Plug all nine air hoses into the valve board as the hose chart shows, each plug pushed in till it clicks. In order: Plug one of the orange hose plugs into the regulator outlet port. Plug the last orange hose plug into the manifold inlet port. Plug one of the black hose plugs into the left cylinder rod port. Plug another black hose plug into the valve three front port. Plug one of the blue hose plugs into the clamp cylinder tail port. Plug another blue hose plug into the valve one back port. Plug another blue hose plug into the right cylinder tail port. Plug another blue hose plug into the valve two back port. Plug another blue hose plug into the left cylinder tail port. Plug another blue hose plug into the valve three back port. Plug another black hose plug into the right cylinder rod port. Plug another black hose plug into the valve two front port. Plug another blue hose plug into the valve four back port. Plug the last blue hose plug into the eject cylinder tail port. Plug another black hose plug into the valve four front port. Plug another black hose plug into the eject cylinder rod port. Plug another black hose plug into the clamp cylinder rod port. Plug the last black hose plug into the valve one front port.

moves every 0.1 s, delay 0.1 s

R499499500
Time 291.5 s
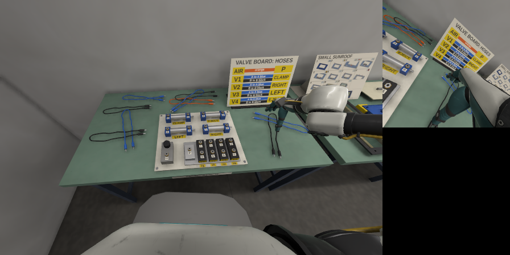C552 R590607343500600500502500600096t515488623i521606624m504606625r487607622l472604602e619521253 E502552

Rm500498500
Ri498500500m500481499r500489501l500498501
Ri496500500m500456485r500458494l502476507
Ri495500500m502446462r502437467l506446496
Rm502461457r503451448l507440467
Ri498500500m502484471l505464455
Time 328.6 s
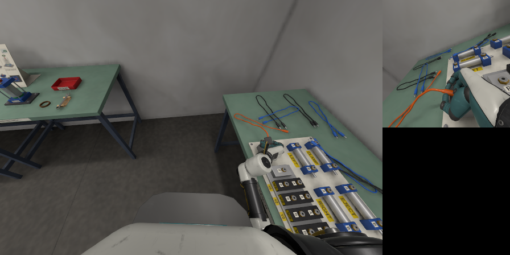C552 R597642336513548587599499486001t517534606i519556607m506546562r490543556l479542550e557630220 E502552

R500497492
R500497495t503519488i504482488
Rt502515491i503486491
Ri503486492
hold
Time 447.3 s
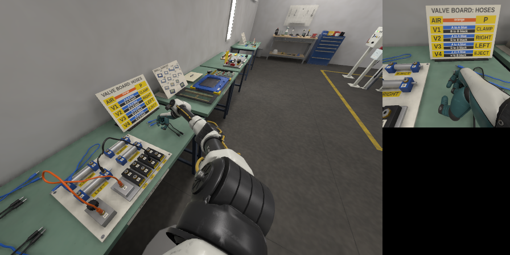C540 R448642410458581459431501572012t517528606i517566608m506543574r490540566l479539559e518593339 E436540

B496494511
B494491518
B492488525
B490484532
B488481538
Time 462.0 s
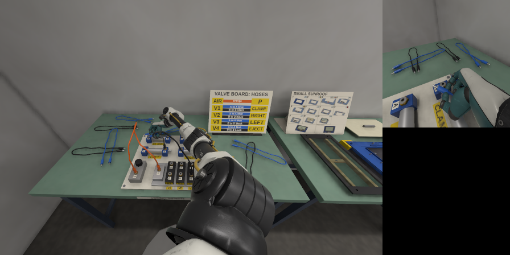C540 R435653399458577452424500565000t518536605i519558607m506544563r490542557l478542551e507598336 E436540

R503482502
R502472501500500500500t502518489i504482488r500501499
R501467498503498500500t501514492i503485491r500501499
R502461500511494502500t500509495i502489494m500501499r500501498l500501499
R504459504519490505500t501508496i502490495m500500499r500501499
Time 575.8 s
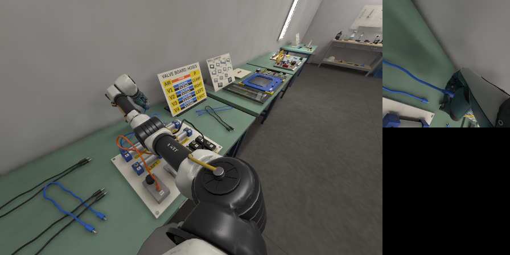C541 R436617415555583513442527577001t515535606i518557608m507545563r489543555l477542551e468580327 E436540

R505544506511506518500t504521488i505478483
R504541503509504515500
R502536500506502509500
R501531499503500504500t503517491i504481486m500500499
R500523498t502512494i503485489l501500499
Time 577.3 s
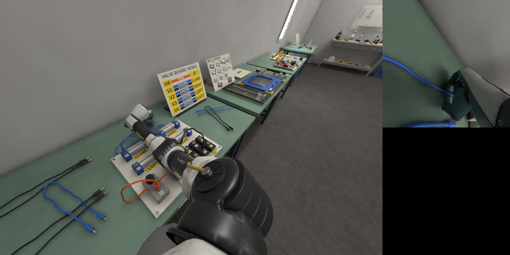C541 R436646418534591522445500583001t513535605i519556608m507545563r489543555l477542551e481602323 E436540

Rt500498500i500502500
Rt500495500i499504500
Rt501491500i499510499m500499503r500499502l501499502
Rt503491502i499511500m500499506r500498506l500499503
Rt504497501i499509500m500500506r500499504l501499503
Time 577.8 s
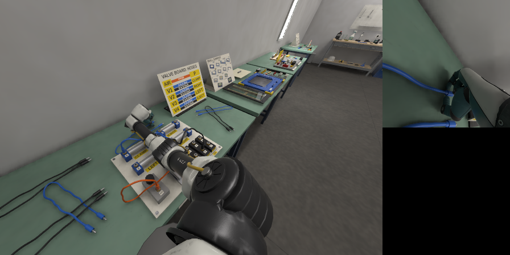C541 R436646418534591522445500583012t513527606i518564607m507545565r489543557l478542552e481602323 E436540

R501497498t503501500i499505500m499500506r500498506l501498505
Rt502503499m499499505l501499503
Rt501507497i501494498r500499504l501499504
Rt502515494i503485494m500500499r500501500l501500500
Rt500499501i500498501m500500502r500500502l501499502
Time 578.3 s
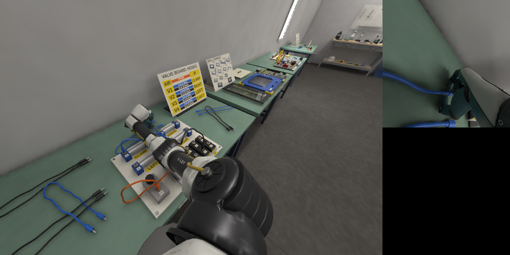C541 R436646418534591522445501583009t517531605i518566606m506543573r490540564l479540558e481602323 E436540

Rt500502500i500497500m500500501r500500501l500500501
Rt499492503i498506503m500500502r500500502l500500502
Rl500500501
R501497499
Ri500501501
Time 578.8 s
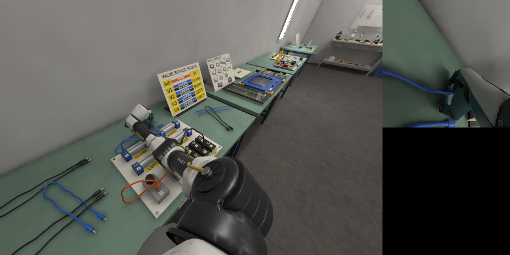C541 R436646418534591522445500583011t517529606i517566607m506544574r490541566l479539559e481602323 E436540

hold
R501498499
hold
R501497499
R501494499
R501490498
R501486498
R501486498
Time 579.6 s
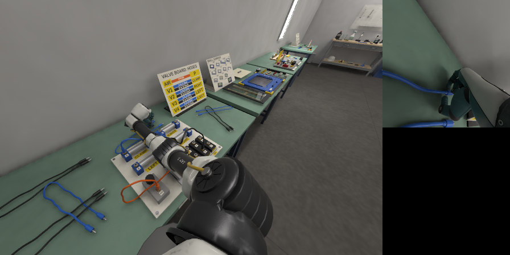C541 R436644418534591522445500583012t517528606i518567608m506544574r490541566l479539559e481602323 E436540

R501490499
R500495499
hold
hold
R501498498
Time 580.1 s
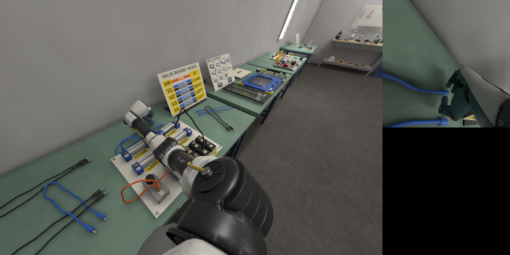C541 R436641418534591522445500583012t517528606i518567608m506544574r490541566l479539559e481602323 E436540

hold
hold
hold
hold
hold
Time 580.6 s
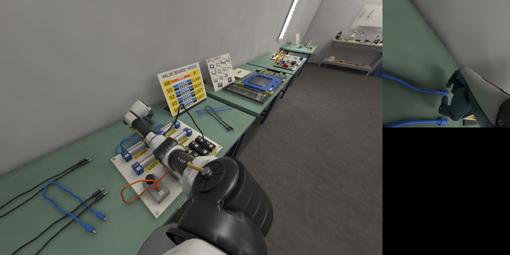C541 R436641418534591522445500583012t517528606i518567608m506544574r490541566l479539559e482602323 E436540

hold
hold
hold
hold
R500497498
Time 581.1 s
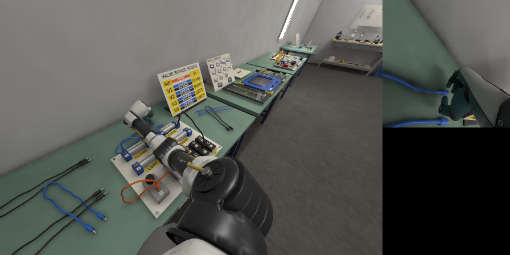C541 R436641418534591522445500583012t517528606i518567608m506544574r490541566l479539559e482602323 E436540

R500491498e500493500
R500482499501500501500e500483500
R501474499e500474500
R502471498e499470500
R501473497e498470500
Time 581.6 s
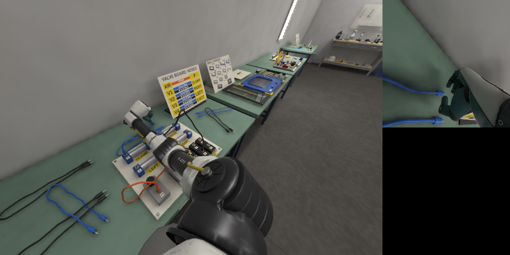C541 R435640418534591523445499583012t517528606i518567608m506544574r490541566l479539559e481601324 E436540

R500476498e497471500
R500480499e497472500
R501487499e497476500
R501494498
hold
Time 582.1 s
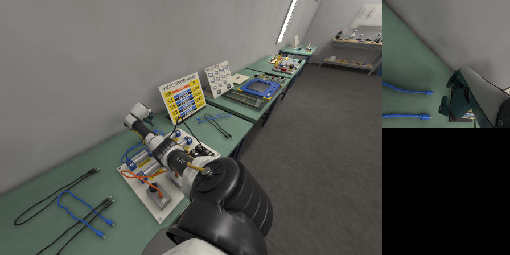C540 R432641420534591523445500583012t517528606i518567608m506544574r490541566l479539559e477600324 E436540

hold
R501496499500500500500
hold
hold
hold
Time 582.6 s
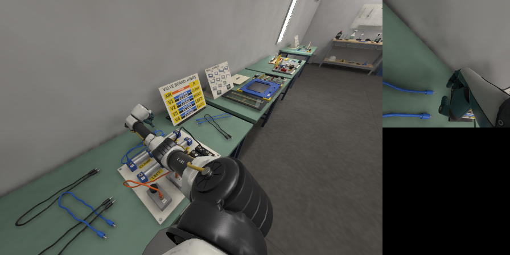C540 R432642419534591523445500583012t517528606i518567608m506544574r490541566l479539559e477600324 E436540

R500504498500493500500
R500511498500486500500
R501514498500483500500
R500513498500483500500
R500514497500483500500
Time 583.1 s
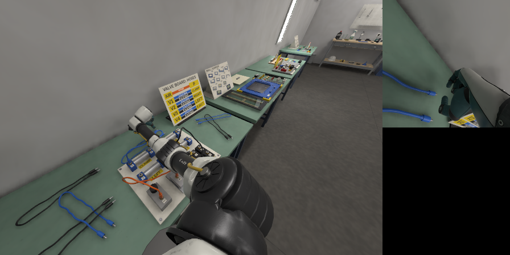C540 R432647420530591528432500573012t517528606i518567608m506544574r490541566l479539559e481603324 E436540

R500513498500483500500
R501513498500483500500
R500512498500484501500
R501507498500490501500
hold
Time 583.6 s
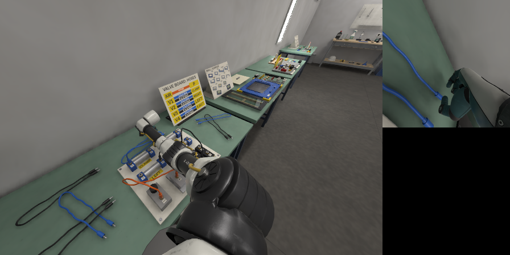C540 R431655419520591536413500548012t517528606i518567608m506544574r490541566l479539559e487605325 E436540

hold
hold
hold
R505507503498500501500
R509515507497499501500
R507515506498499501500
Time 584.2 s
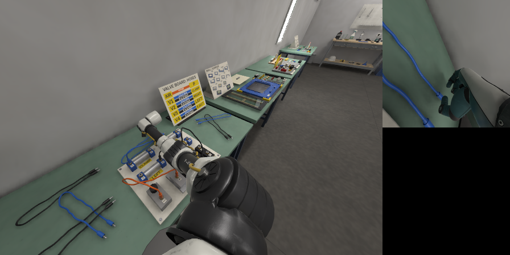C540 R432657420518592535411500546012t517528606i518567608m506544574r490541566l479539559e487604326 E436540

R502510501
R500506497
R500502497500500500500
hold
hold
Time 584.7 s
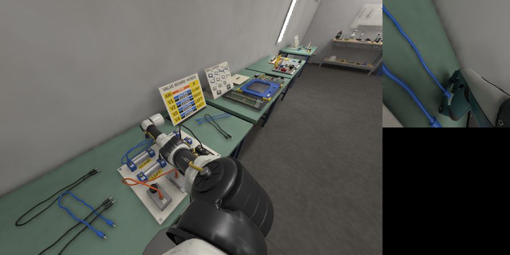C540 R433664422517593533411501545012t517528606i518567608m506544574r490541566l479539559e483600327 E436540

hold
hold
hold
R501497497
hold
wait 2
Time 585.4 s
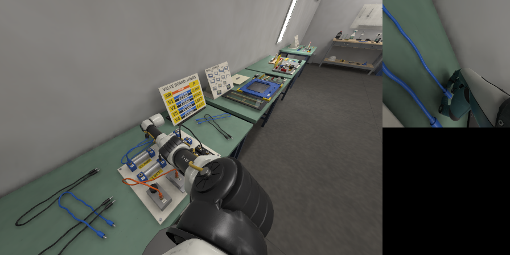C540 R433664422517593533411501545012t517528606i518567608m506544574r490541566l479539559e483600327 E436540

R502499498t501505500i501495500
R502501497
Ri500495500
R501499497i500495500
Rt500501500i500495500
Rt500502500i501495500
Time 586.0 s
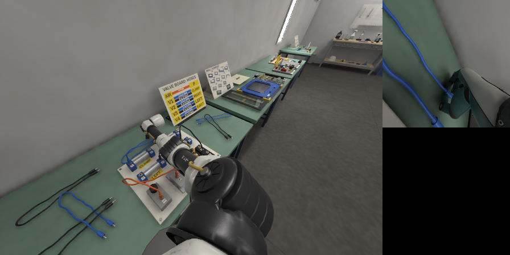C540 R433665422517593533411500545004t518533606i518561608m506544574r490541566l479539559e483601327 E436540

Rt500502498i501496498
Rt501511494i502489493m500500498r500500497l500500498
Rt502518489i503483488m500500497l501500497
Rt502518489i504483488m500500497r500500497
Rt501516492i503484491m500500497r500500497l501501497
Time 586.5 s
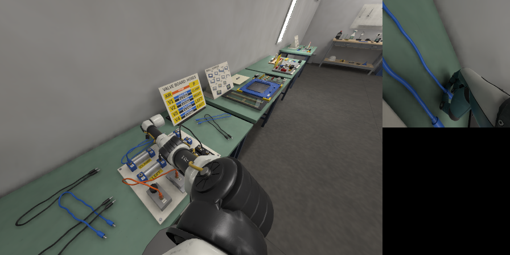C540 R433665422517593533411501545002t518534605i518558607m506544572r490541564l479539558e483601327 E436540

Rt501510496i502488494m500500497
R501496499t501508497i502490495m500500497r500500497l500500498
R501489501t501511495i501488493m500500497r500501497l500500498
R501480502m500500497l500501498
R501470501500500500500t501509496i502490494m500500497r500501497l500501498
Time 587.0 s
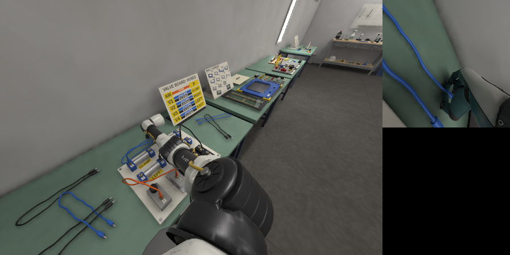C540 R434664422517593533411501545001t518535606i519558608m506544567r490541560l479540554e484600328 E436540

R501467498498500498500m500500497l500501498
R501467497494501493500m500501498r500501498
R500468495490500488500t501511494i502488492l500501499
R500463491488498486500t501510495i502488493m500501499r500501499
R502457487487497485500t502512494i503487492r500501499
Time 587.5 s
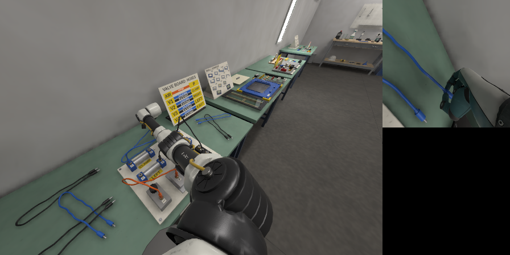C540 R434648422526593525412513545001t518535606i519558608m506544563r490542557l478541551e481594331 E436540

R508449485487497487500t502514492i503485490
R513440484487496491500t502517491i504483489
R520439486485496498500t502519489i504481487
R524440488482496506500t503521487i505480485
R527441488481496515500
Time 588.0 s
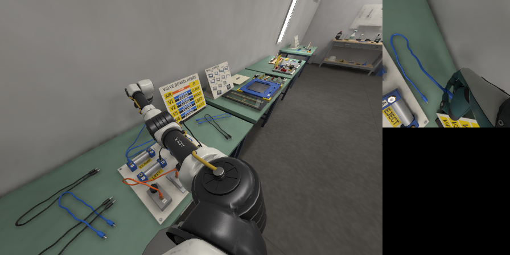C540 R439622415542591506413538532001t518535606i518557608m506545563r490543556l478542551e474574336 E436540

R528447488481496520500
R527458489482497524500t502520488
R523468489484498526500
R520479489485500526500
R515488488485502524500
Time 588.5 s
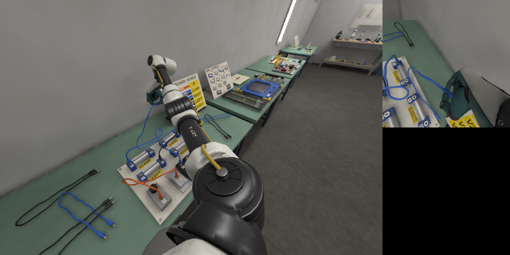C540 R450598410508597477402512517001t518535606i518557608m506545563r490543556l478542551e492566345 E436540

R508496485485505517500
R502503480485508508500
R495509477488510498500
R490513475491510491500
R488514477494510489500
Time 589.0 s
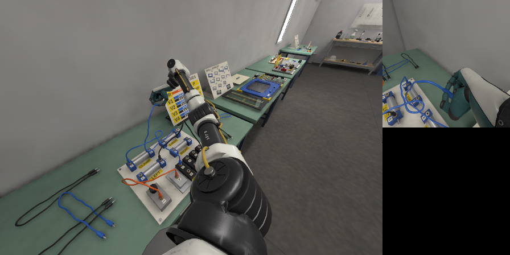C541 R452597402484588455404496527001t518535606i518557608m506545563r490543556l478542551e512575346 E436540

R489512481496510490500
R492509485498508492500t502518489i504481486
R494506488499505495500t502516491i504482488
R497502493499503497500t501512494i503486491m500501499r500501499l500500499
Rt501508496i502490493
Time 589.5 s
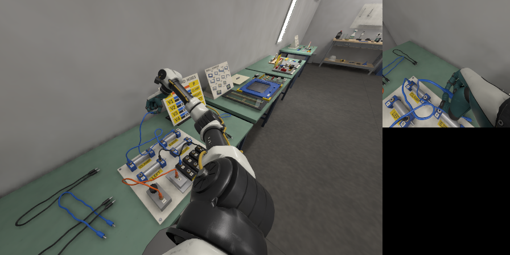C540 R447604393491587451410514541001t518535606i519557608m506545563r490543556l478542551e518582344 E436540

hold
R501498498m500499500
hold
hold
B499499500
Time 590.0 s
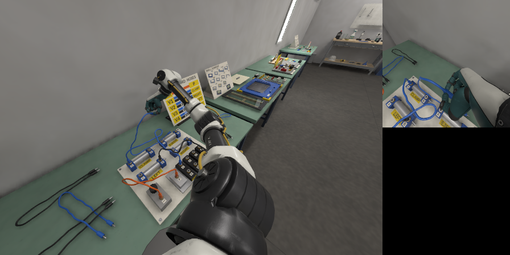C540 R447604392492586450410515541002t518535606i519557608m506545562r490544555l478542550e518582344 E436540

B497496501
B492489503
B486482504
B482477505
B480475505
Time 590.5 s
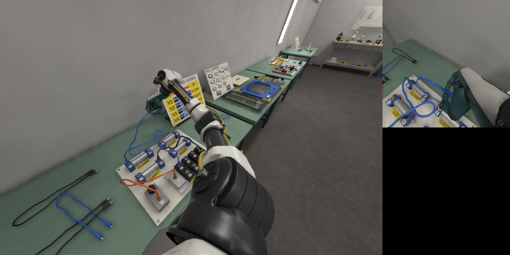C540 R448604393492587451410515541002t518535606i519557608m506545562r490544555l478542550e520582345 E436540

B480474506
B483477505
B486481504
B490487503
hold
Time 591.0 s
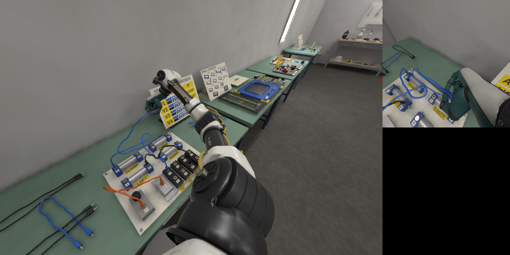C541 R446604392491586450410515541002t518535606i519557608m506545562r490544555l478542550e517582344 E436540

hold
hold
hold
hold
hold
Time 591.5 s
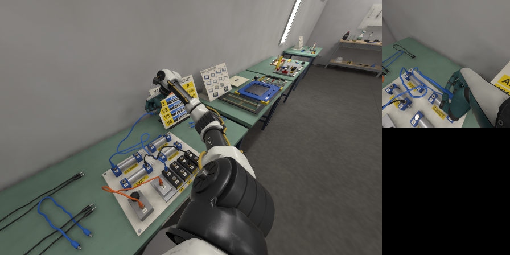C540 R447604392492587451410515541002t518535606i519557608m506545562r490544555l478542550e519582345 E436540

hold
hold
hold
hold
hold
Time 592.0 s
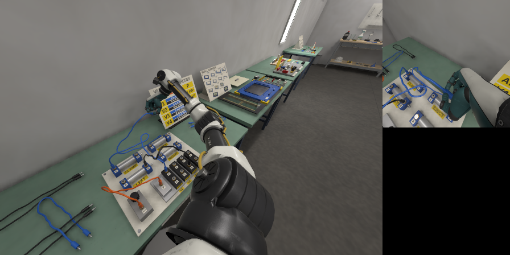C540 R447604392492586450410515541002t518535606i519557608m506545562r490544555l478542550e518582344 E436540

hold
hold
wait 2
R502498494496499502500
R505498490492497504500
R508499486489496507500
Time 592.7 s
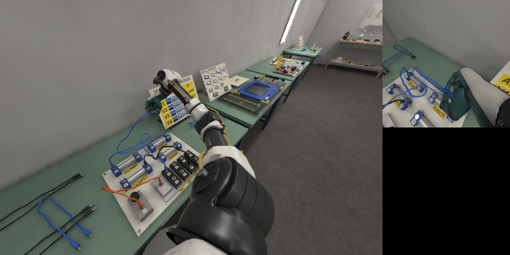C540 R447604392491585448410515540002t518534606i519557608m506545562r490544555l478542550e518582344 E436540

R509500483486495509500
R511504480481495511500t501509496i502489493m500500501r500499501l501500501
R512510476478495512500t501512495i502487492
R514521473476496514500t501509496i502489493
R515532472477497515500t501512495i502486491
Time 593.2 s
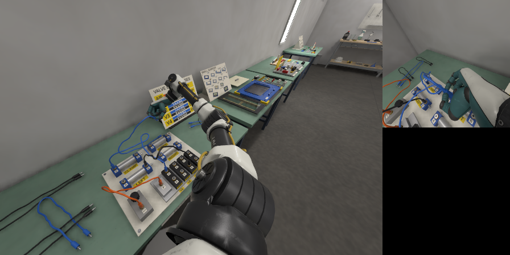C540 R452607380483560422404508528001t518535606i521557608m506545563r490543556l478542551e527581344 E436540

R512543477482500512500t502514493i501485489
R509550481488502508500t502513494i501485490
R504551485494502503500t501511495i503487492m500500499r499501499
R501546485t500508497i502490494
R497533479500499499500t500510496i502489493
